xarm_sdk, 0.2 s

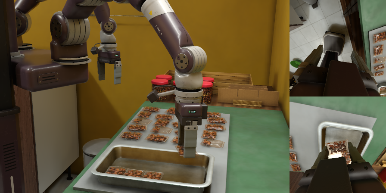R 75 -671 884, -3 -2 -100, -63 -77 3, 65. L 348 -32 919, 0 0 -100, 0 -100 0, 94. Base. Camera -606 -1205 1248, 68 68 -26, 71 -70 1
right.set_servo_cartesian([75.1, -671.5, 883.9, 178.2, 0.6, -39.2])
right.set_gripper_position(587)
left.set_servo_cartesian([348.5, -31.8, 919.2, -179.9, 0.1, 0.0])
left.set_gripper_position(850)
base.move(0.0, 0.0, 0.0)

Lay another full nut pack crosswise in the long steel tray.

right.set_servo_cartesian([26.8, -679.9, 876.1, 173.7, 0.7, -53.9])
right.set_gripper_position(513)
left.set_servo_cartesian([348.7, -31.6, 919.1, -179.9, 0.1, 0.0])
